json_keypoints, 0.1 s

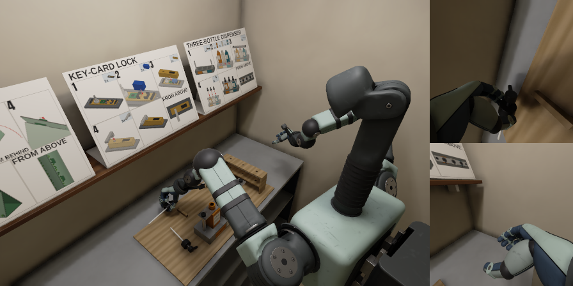R 527 -300 228, 71 28 -64, 38 -93 1, 46, tips 13 10 104, 17 69 105, 4 68 105, -10 69 102. L 604 244 60, -15 44 -89, -96 -28 3, 27, tips 13 -19 104, 20 -58 105, 5 -58 105, -8 -35 47. Base. Camera -100 490 866, 68 -48 -56, -58 -82 -1
{"right": {"points": [441.1, -334.3, 305.2, 514.4, -269.8, 228.1, 539.2, -330.5, 228.8], "thumb": [12.6, 10.4, 104.2], "index": [17.3, 68.6, 105.4], "middle": [3.7, 68.5, 105.5], "ring": [-10.4, 69.2, 102.4]}, "left": {"points": [621.8, 191.0, 166.7, 581.2, 237.3, 61.0, 626.0, 250.3, 59.8], "thumb": [12.7, -18.6, 104.3], "index": [20.2, -57.6, 105.3], "middle": [5.2, -58.1, 105.2], "ring": [-8.4, -34.7, 47.3]}, "base": [0.0, 0.0, 0.000]}

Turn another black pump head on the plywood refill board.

{"right": {"points": [440.8, -334.1, 305.3, 514.2, -269.8, 228.2, 539.0, -330.3, 229.0], "thumb": [12.6, 9.6, 104.4], "middle": [3.7, 68.4, 105.5], "ring": [-10.3, 69.1, 102.5]}, "left": {"points": [611.9, 192.8, 184.9, 585.1, 246.4, 79.7, 617.2, 248.0, 77.3], "thumb": [13.9, -38.5, 98.4], "index": [18.9, -47.9, 102.9], "middle": [4.8, -47.5, 101.4], "ring": [-8.4, -35.2, 47.2]}, "base": [-0.2, 0.2, 0.000]}
